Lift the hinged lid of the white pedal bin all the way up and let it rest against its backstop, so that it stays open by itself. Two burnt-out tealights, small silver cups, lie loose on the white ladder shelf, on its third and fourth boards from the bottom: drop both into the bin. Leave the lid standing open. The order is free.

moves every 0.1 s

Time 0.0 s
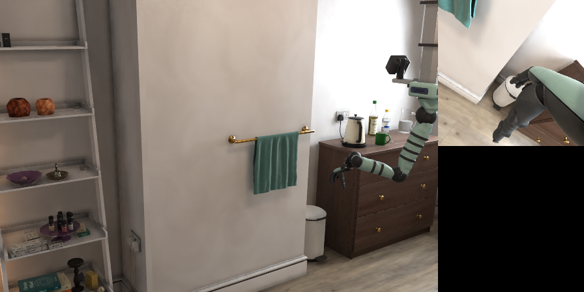C514 R696738949500600500448500585096t515488623i526605624m505606625r484606622l460602603e771703895

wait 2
Rr501490501l500498501
Rr504458494l505476507
Rr505437467l511447495
Rr504449447l512440467
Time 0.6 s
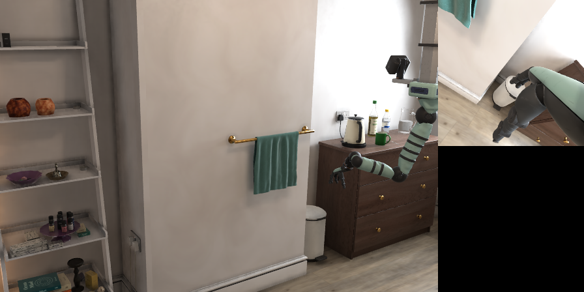C514 R696738949500600500448500585096t515488623i526605624m505606625r488563614l466575610e771703895

Rr501477457l507461453
Rr500496479l502489466
Rr500499493l499501485
Rr500500495l500501494
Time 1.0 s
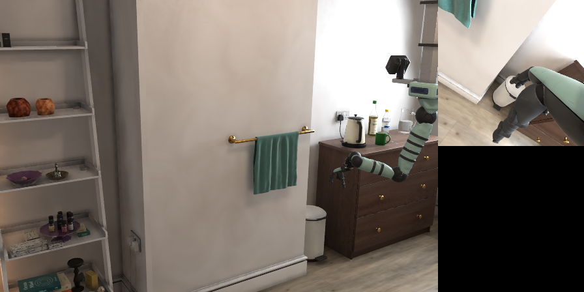C514 R696738949500600500448500585096t515488623i526605624m505606625r489539571l473537564e771703895

R503503502502499499500t500503501i500497501m500496500
R508507506506498497500t500507501i499493501m500493500r500501498
R515512509510497496500t500510501i499490501m500490500
R519515512513495495500t500511501i499490500m500489500
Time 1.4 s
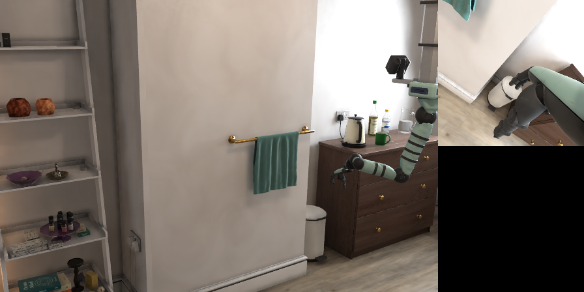C514 R699741951504600508446495584089t515495624i525598626m505599625r489540566l473537560e776704894

R522517514515494495500t500510500i499490500m500489500
R523519514515493496500t500511500i499490500m500489500
R525520513515493497500t500504500i500499500m500498500
R528520513515493498500t500517499i499493500m500492499r500500498l500500498
